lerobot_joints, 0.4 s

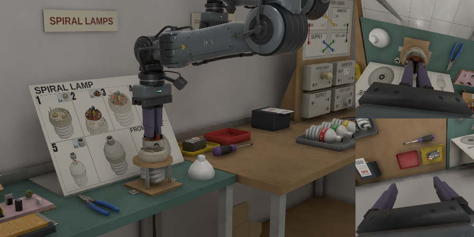R joints 33 -4 5 72 -22 -106 19, 603 -218 339, 0 0 -100, 0 100 0, 94. L joints -5 0 -1 92 5 -87 -4, 400 247 149, 0 0 -100, -1 100 0, 14. Torso joints 786. Base. Camera -459 988 415, 70 -68 -20, -70 -72 0
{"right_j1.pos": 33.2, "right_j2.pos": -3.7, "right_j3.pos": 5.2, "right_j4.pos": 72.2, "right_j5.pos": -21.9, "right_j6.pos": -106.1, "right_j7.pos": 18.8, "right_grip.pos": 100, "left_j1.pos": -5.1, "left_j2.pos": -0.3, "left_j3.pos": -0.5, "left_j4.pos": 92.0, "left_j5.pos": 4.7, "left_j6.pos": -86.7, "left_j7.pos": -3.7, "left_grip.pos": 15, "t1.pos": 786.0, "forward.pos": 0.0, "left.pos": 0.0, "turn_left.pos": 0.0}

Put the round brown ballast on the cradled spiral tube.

{"right_j1.pos": 33.2, "right_j2.pos": -3.7, "right_j3.pos": 5.2, "right_j4.pos": 72.1, "right_j5.pos": -21.9, "right_j6.pos": -106.1, "right_j7.pos": 18.8, "right_grip.pos": 100, "left_j1.pos": -2.2, "left_j2.pos": -0.2, "left_j3.pos": -0.3, "left_j4.pos": 86.7, "left_j5.pos": 4.3, "left_j6.pos": -88.1, "left_j7.pos": -4.0, "left_grip.pos": 10, "t1.pos": 786.0, "forward.pos": 0.0, "left.pos": 0.0, "turn_left.pos": 0.0}
